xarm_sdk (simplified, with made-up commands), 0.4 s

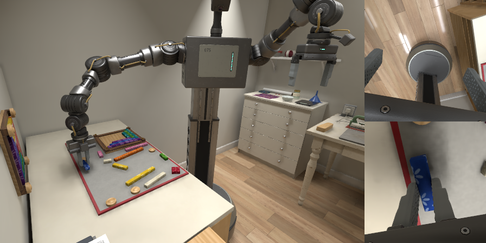R 357 -679 50, 0 0 -100, -59 81 0, 19. L 590 182 468, 0 0 -100, 0 -100 0, 110. Base. Camera 1197 -325 562, -93 12 -35, 12 99 3
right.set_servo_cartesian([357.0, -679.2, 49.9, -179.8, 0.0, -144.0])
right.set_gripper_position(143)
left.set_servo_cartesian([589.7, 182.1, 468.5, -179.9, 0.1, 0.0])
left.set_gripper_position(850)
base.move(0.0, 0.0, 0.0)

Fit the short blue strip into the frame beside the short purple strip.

right.set_servo_cartesian([284.2, -648.5, 81.3, -179.9, 0.3, -123.1])
right.set_gripper_position(0)
left.set_servo_cartesian([588.6, 182.8, 468.9, -180.0, 0.0, 0.0])
